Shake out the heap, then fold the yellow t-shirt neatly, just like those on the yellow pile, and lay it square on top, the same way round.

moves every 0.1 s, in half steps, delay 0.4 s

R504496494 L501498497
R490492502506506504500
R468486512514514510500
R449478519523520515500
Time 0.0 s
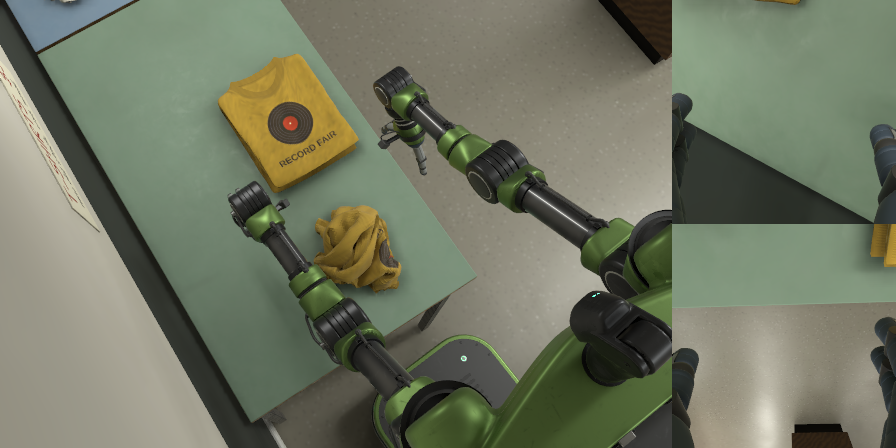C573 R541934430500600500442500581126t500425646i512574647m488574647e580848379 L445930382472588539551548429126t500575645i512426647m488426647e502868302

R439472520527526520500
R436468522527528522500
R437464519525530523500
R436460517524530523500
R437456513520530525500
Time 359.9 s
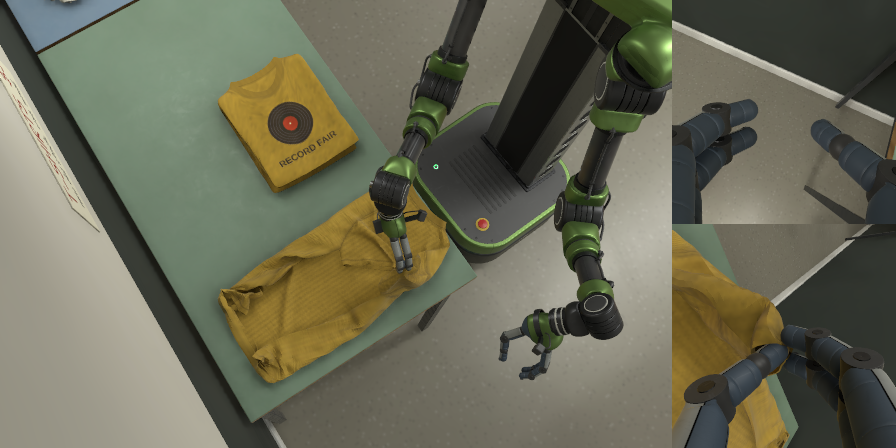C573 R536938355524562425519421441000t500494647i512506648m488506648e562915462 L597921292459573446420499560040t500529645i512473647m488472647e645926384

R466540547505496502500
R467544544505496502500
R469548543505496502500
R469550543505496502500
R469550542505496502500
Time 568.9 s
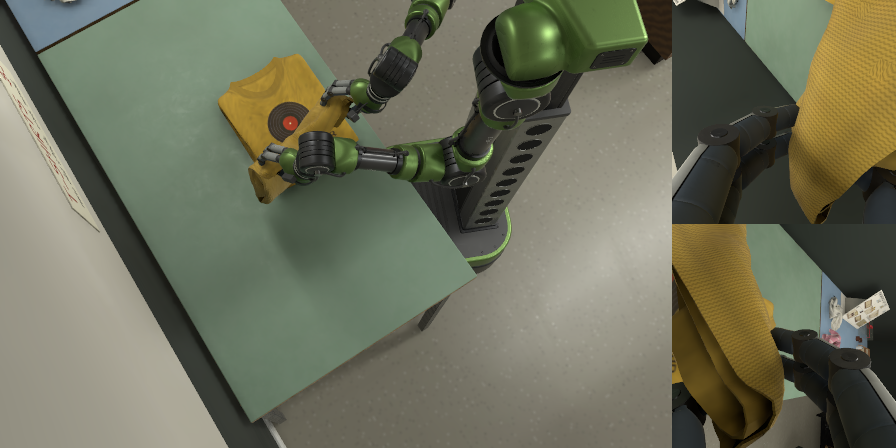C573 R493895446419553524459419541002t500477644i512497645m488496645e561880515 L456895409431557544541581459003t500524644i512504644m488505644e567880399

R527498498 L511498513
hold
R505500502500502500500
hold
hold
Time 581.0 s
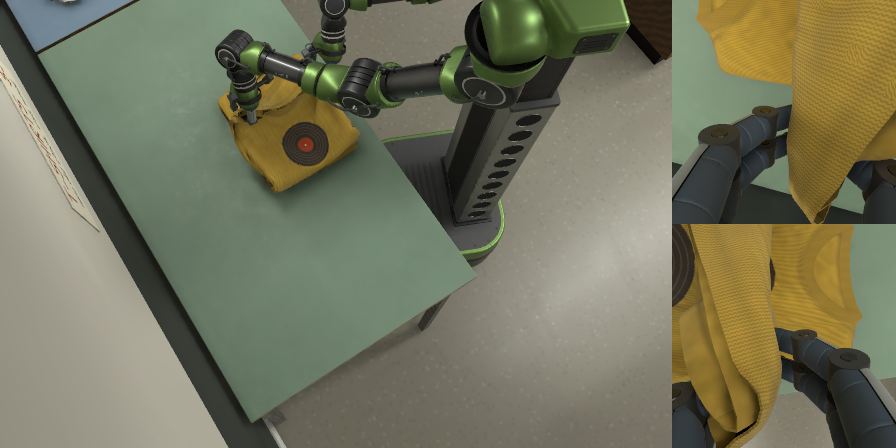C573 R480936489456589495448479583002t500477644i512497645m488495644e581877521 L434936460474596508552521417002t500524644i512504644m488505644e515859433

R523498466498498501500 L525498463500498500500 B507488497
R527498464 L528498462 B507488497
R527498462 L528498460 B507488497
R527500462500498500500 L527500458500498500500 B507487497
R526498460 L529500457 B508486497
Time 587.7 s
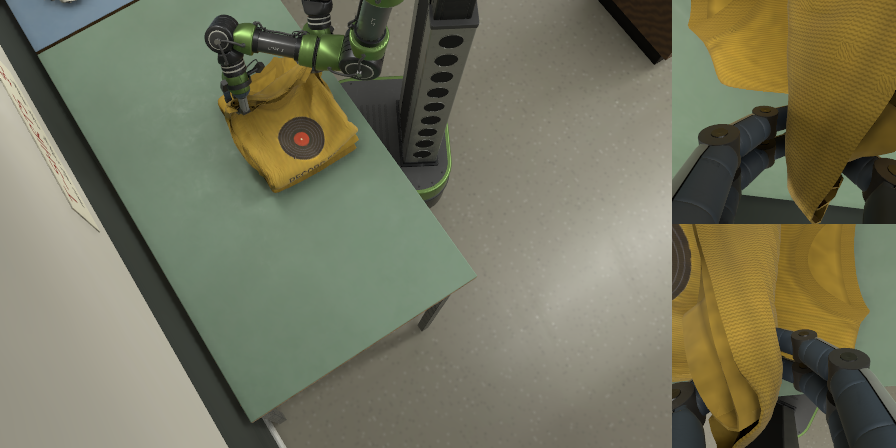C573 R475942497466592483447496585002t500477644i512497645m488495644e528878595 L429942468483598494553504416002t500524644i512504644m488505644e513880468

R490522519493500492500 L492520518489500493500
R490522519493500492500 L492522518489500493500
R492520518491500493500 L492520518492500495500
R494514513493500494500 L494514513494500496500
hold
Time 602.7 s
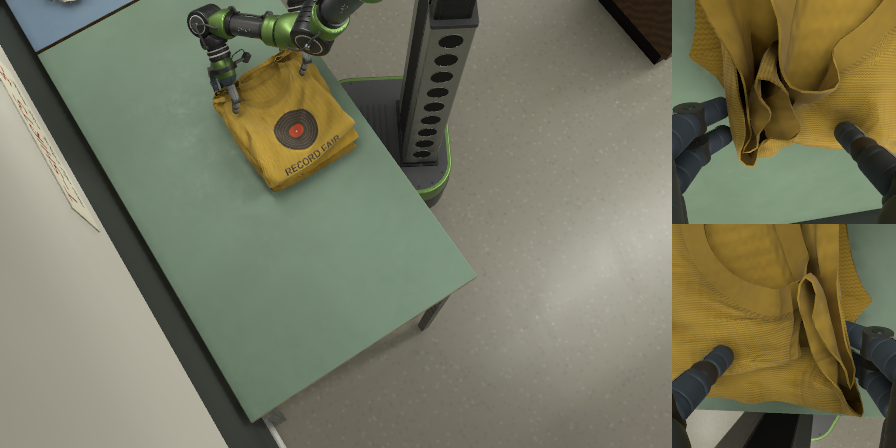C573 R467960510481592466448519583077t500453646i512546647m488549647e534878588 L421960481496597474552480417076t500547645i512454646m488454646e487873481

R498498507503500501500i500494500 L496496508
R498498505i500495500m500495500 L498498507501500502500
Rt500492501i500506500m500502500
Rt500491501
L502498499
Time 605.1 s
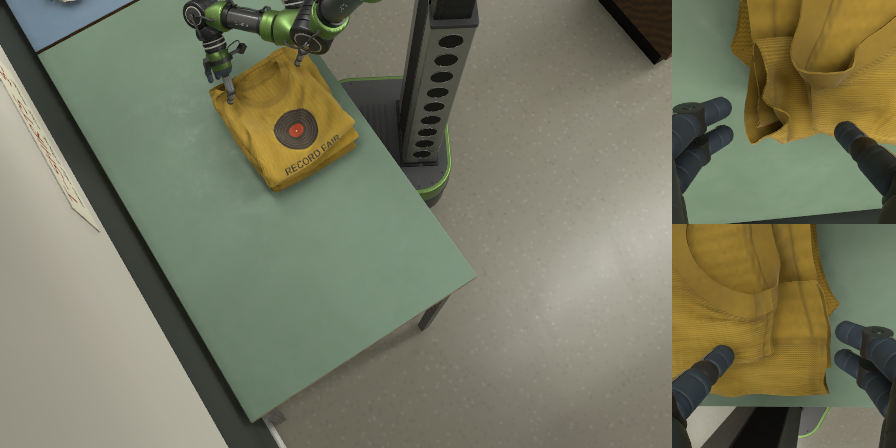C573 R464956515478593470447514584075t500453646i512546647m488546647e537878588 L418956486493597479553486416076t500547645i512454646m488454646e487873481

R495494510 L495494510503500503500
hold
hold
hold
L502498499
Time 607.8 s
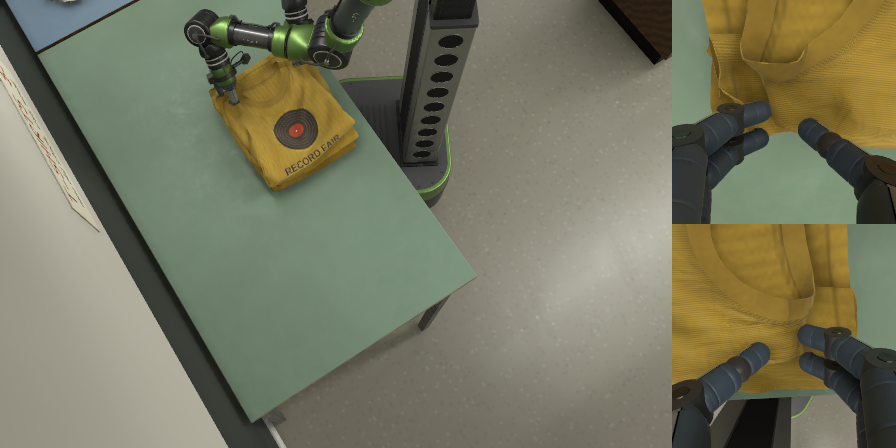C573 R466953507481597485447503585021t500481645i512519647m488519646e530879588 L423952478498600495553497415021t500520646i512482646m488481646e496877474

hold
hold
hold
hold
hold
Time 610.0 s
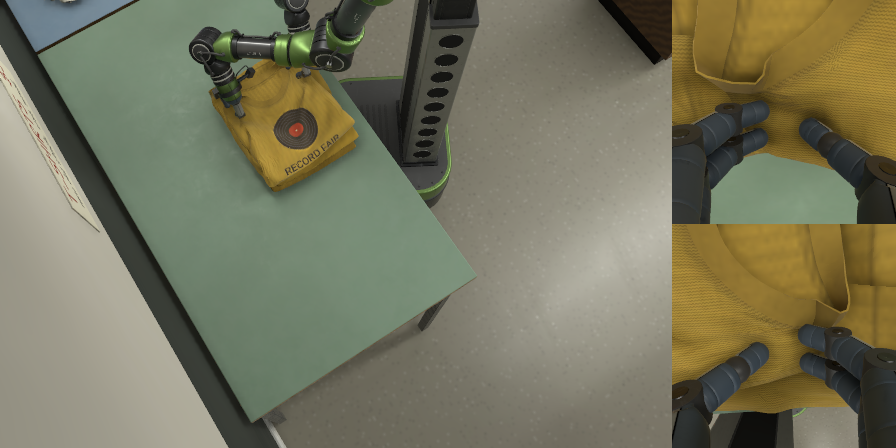C573 R468960503482598489447500585022t500480645i512519647m488519646e525880584 L426961474500600500553500415022t500520646i512481646m488481646e497877472

Rt500505500m500495500
Rt500506500i500494500m500498500 Lm500505500
Rt500505500i500494500m500499500 Lt500495500i500505500m500505500
Rt500505500i500494500 Lt500494500i500505500m500505500
Rt500506500i500494500 Li500505500m500506500
Rt500506499i500494499m500499500 Lt500494500i500505500m500506500
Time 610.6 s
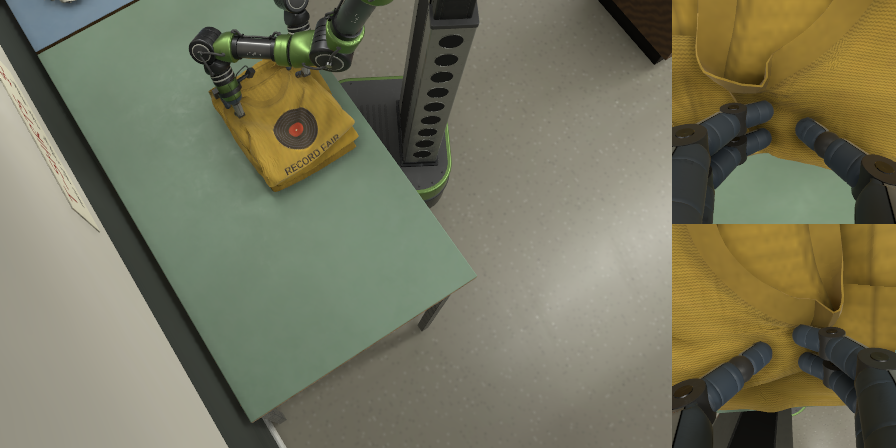C573 R468960503482598489447500585016t500483646i512514647m488518647e525880584 L426961474500600499553500415016t500517646i512484647m488484647e497877472

Rt500506499i500493499 Lt500494500i500505500m500506500
Rt500502499i500494499m500499500 Lt500494499i500505500m500507499
Ri500494499m500500501 Lt500493499i500505500m500507499
Rt500507497i500496498m500496499 Lt500494499i500506500m500507499
Rt500515493i500491495m500489497 Lt500496500i500506500m500507500
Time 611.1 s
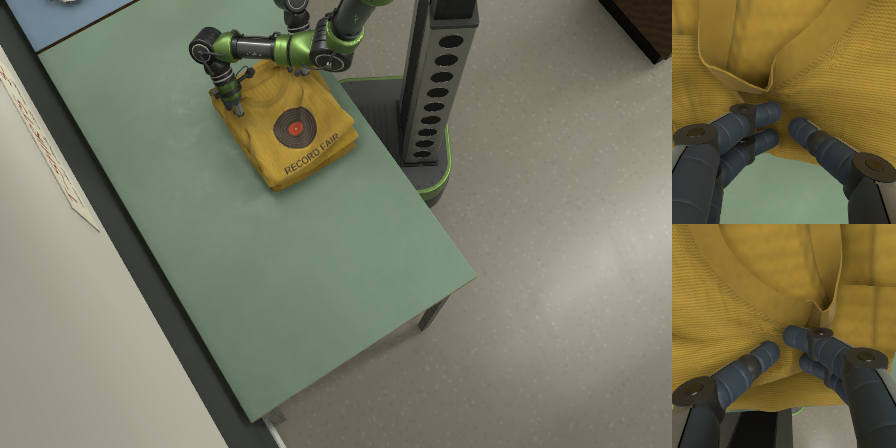C573 R468960503482598489447500585007t500488646i512507647m488518646e525880584 L426961473500600500553500415004t500511646i512490647m488490647e497877472

Rt500522488i500486492m500483494 Lt500496498i500502499m500504498
Rt500519489i500485492m500484494 Lt500486493i500509495m500512494
Lt500477488i500515492m500519490
Rt500514492 Lt500474485i500518490m500522488
Lt500476486
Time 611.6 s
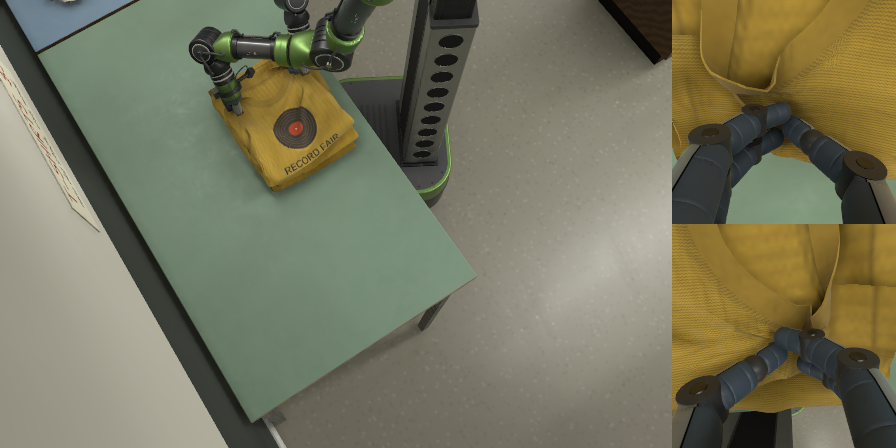C573 R468960503482598489447500585000t500496643i512502645m488515645e525880584 L426960474500600500553500415000t500508647i512497647m488494649e497877472

Rt500513493
Li500515492
hold
hold
Rm500489496
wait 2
Rt500513492
hold
R503500501 L503500501
R501492504 L503492501
R502486506 L501484504
R500478506 L500478506
R500478506i500485492 L500476506
R501484504
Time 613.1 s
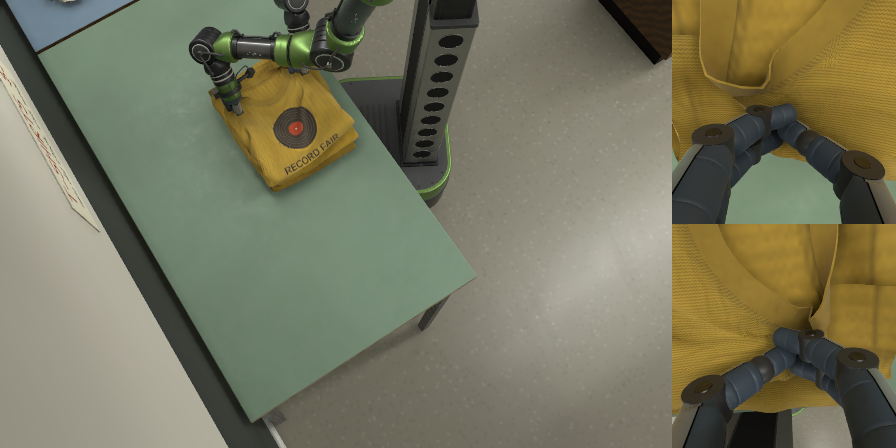C573 R468961503482598489447500585000t500500641i512501645m488510644e525880584 L426961474499600500553500415000t500504645i512500645m488493648e497877472

hold
hold
hold
hold
hold
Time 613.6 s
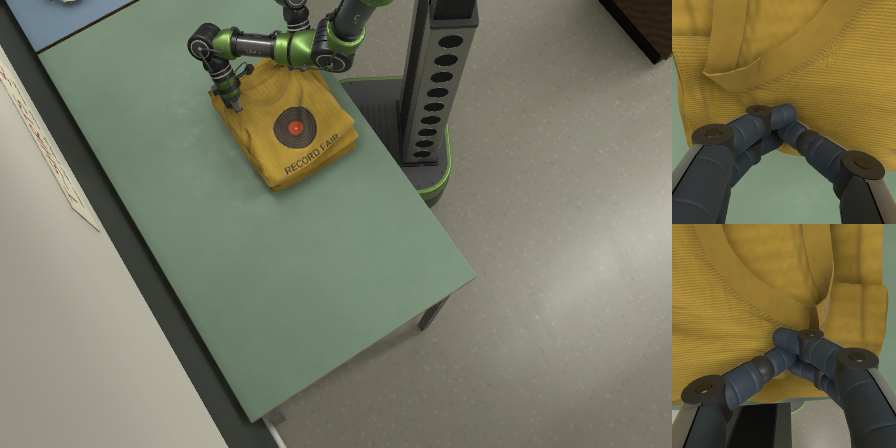C573 R468957504482598489447500585000t500500641i512500645m488509644e526880585 L426957474500600500553500415000t500504645i512500645m488493648e498877472

R498498505 L500498506
R495498510 L498498511
R495498515 L496498517
R495498515 L496498517
R496498512 L496496512
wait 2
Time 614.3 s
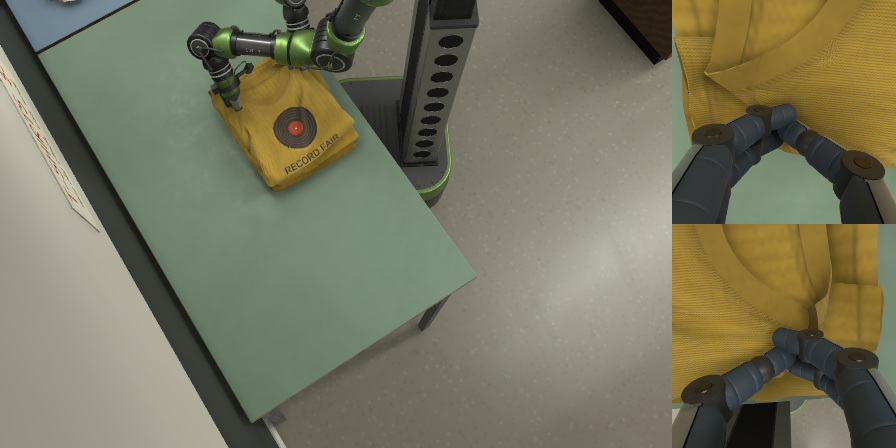C573 R468957505482598489447500585000t500500641i512500645m488509644e526880586 L425957475500600500553500415000t500504645i512500645m488493648e497877472

hold
hold
hold
hold
R501500502
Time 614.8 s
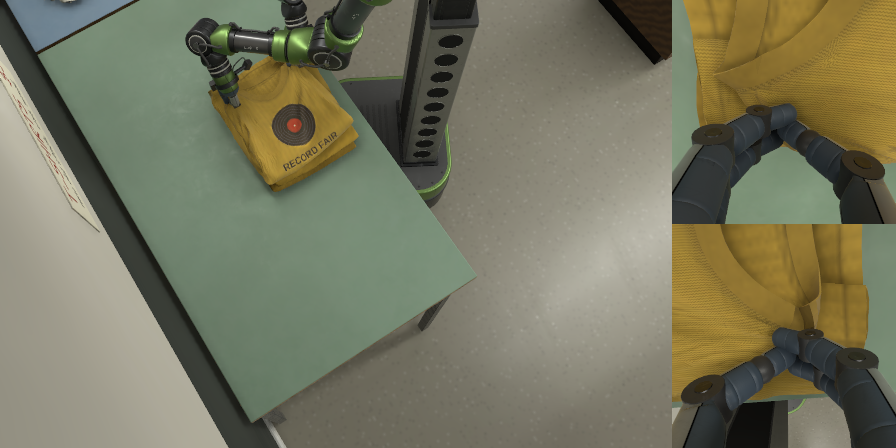C573 R467957507482598489447500585000t500500641i512500645m488509644e527880586 L424956477500600500553500415000t500504645i512500645m488493648e496877473

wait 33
R498498507 L498500507
R496498512 L496500512
R494498517 L494498517
R494498517 L494498517
R492498520 L492496518
R494498517 L492498518
R496498512 L494498513
hold
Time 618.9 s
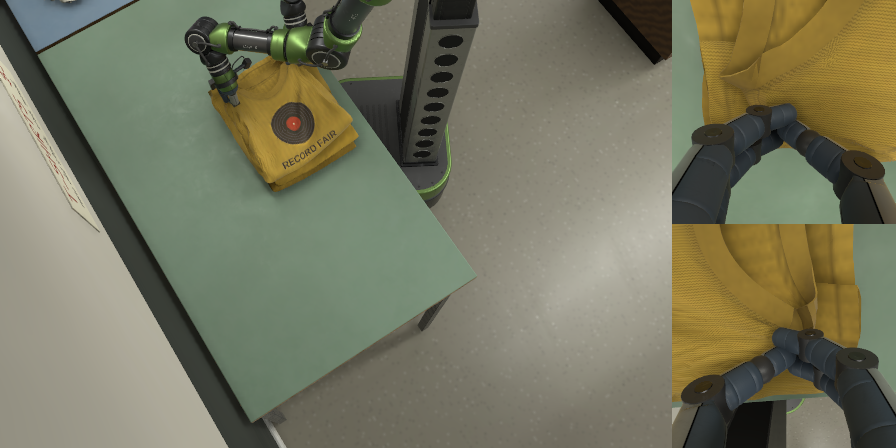C573 R466957508482598489447500585000t500500641i512500645m488509644e527880586 L424957479500600500553500415000t500504645i512500645m488493648e495876473

hold
R501500502 L503498501
hold
hold
hold
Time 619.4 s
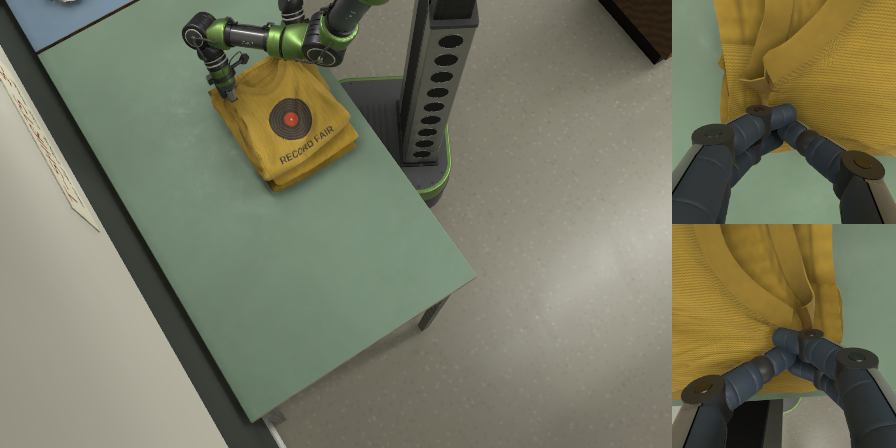C573 R464956511482598489447500585000t500500641i512500645m488509644e529879586 L422956482500600500553500415000t500504645i512500645m488493648e493876475

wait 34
R503506501 L501506502
R503512501 L501512502
R501516502 L501516502
R501516502 L501516502
R501512502 L500512500
hold
hold
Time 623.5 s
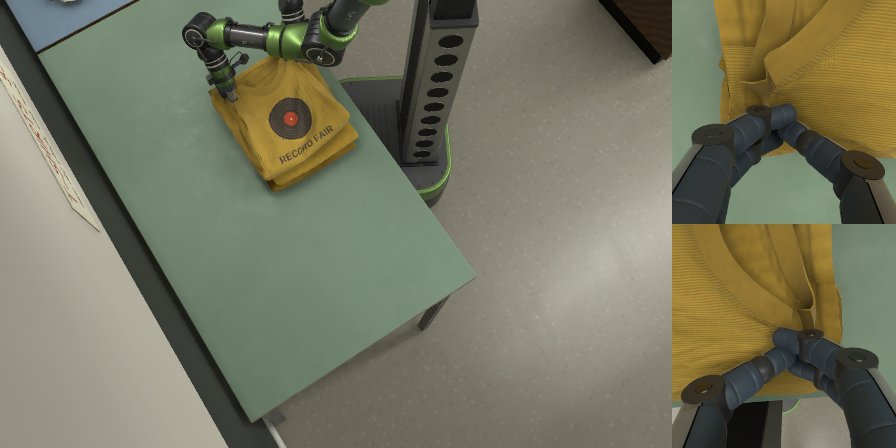C573 R464958512482598489447500585000t500500641i512500645m488509644e529879586 L422957482500600500553500415000t500504645i512500645m488493648e492875475

hold
R502500499
Lm500522489
Rt500506496i500493495m500495497 Lt500486491i500507495m500515492
Rt500491502i500509500m500505501 Lt500504498i500491500m500498497
Rt500478504i500520501m500513502 Lt500514500i500486500m500489499
Rt500476504m500515503 Lt500517501i500478501m500483499
Rt500483503i500516502m500514503 Lt500519502i500477502m500484501
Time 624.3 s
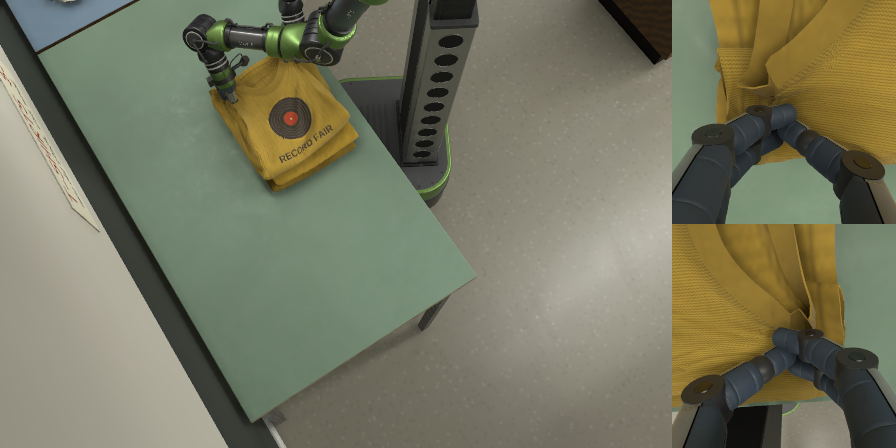C573 R464960512482598489447500585000t500500641i512500645m488509644e528880586 L422959482500600500553500415000t500504645i512500645m488493648e491875475

Rt500492501 Lt500511501i500480501m500491500
Rt500496501m500502501 Li500490501
Rm500499500 Lt500501500i500500501
R501500502 L501498502t500498500i500502500m500502500
R500500504m500498499 L500498504t500493498i500506499m500505499
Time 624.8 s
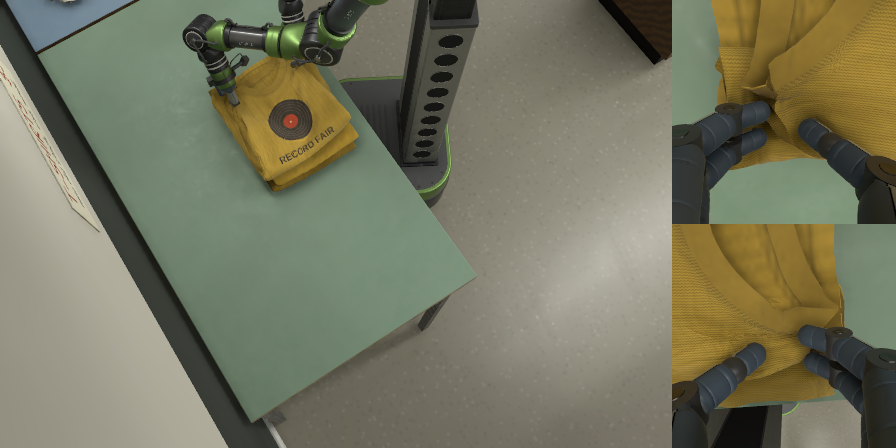C573 R464960512482598489447500585028t500477645i512520646m488524647e528880586 L422959482500600500553500415027t500522645i512478646m488478646e491875475

R500500504 L498498507t500489497i500508498m500509498
R498500505m500499500 Lt500502500i500503500m500499500
R498498507 L498498507i500500501m500496501
R498498507t500501500 Lt500507502
R498498507 L498498505
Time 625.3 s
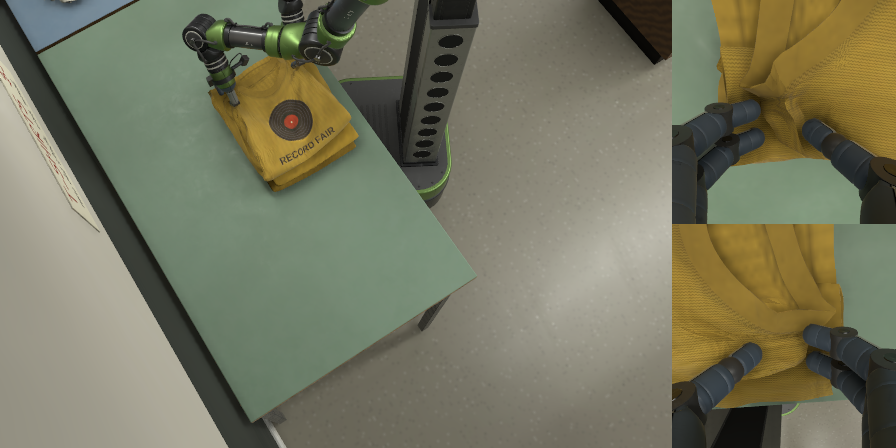C573 R464960512482598489447500585031t500475646i512522646m488523647e528880585 L422959482500600500553500415026t500521645i512476646m488480646e491875475

R498500505 L498500505
R496500506t500501500 L498500507
R498498505t500502500 L498498507
R498498505
Rt500501499
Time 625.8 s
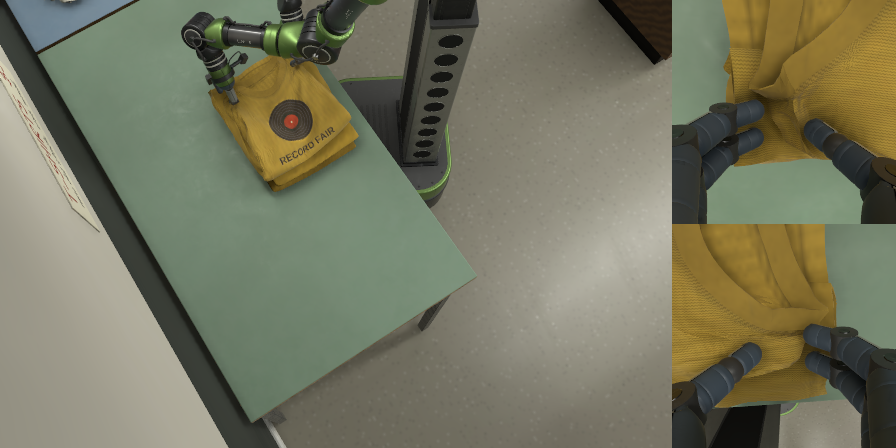C573 R463960513483598489447500585031t500475646i512523647m488523647e528880585 L421959484500600500553500415030t500524645i512477647m488478646e490875476

hold
hold
hold
hold
R503490501501500502500 L500490500
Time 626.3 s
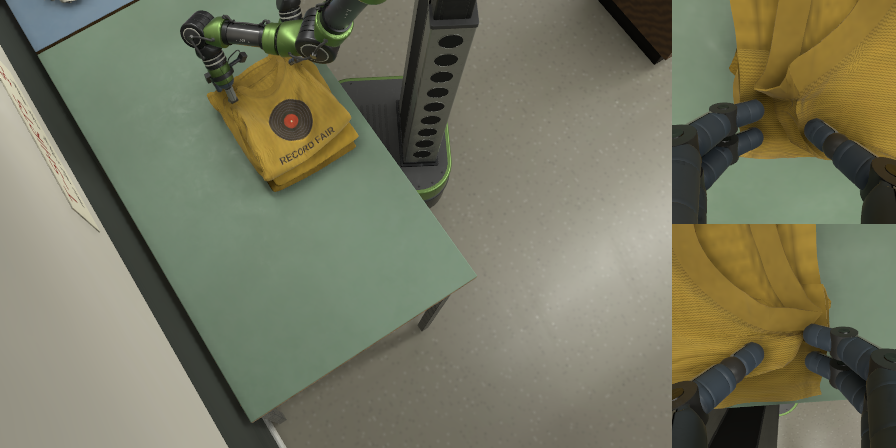C573 R462959514482598489447500585030t500476645i512523647m488523647e529880585 L421959485500600500553500415030t500524645i512477647m488477647e489874476

R503480501 L502480499501500502500
R503472501500500504500t500500501 L502472499501500504500
R502468499500500504500 L502470499501500504500
R502468499500500504500 L503468501501500504500
R502468499501500504500 L503468501501500504500
R502468499502500506500 L500468500502500506500
R503470501 L502470499
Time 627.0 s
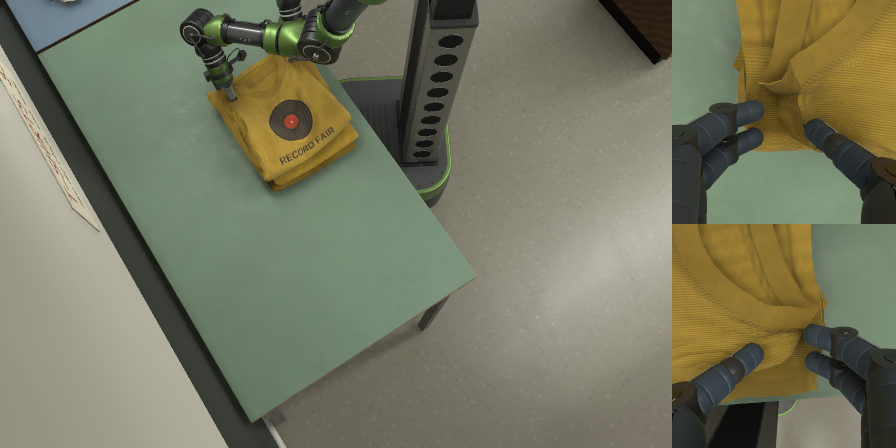C573 R462957515481598489447499585030t500476645i512523647m488523647e530879586 L420956485499600500553501415030t500524645i512477647m488477647e491875476

R503478501 L502478499
hold
hold
hold
hold
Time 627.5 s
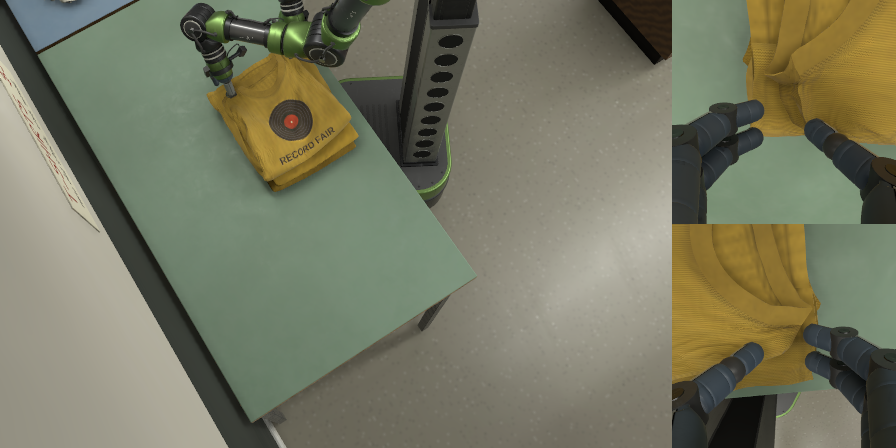C573 R462950514478597490447497585030t500476646i512523647m488523647e531879588 L420950485496600501553503415030t500524645i512477647m488477647e494876475

R504486494498500505500t500492500i500508500m500508500 L510486481507498506500t500508500i500492500m500491500
R508474486497500510500t500484500i500516500m500516500 L520474463515496511500t500517500i500483500m500483500
R511464483497498514500t500477500i500523500m500523500 L529464446523496515500t500524500i500476500m500476500
R512460481495498515500t500474500i500527500m500527500 L533460441526496518500t500527500i500473500m500473500
R512460481495498515500t500473499i500528499m500527499 L533460439526496518500t500525500i500474500m500475500
R510460481495500515500t500473499i500528499m500528499 L531460439524496519500t500528500i500475500m500474500
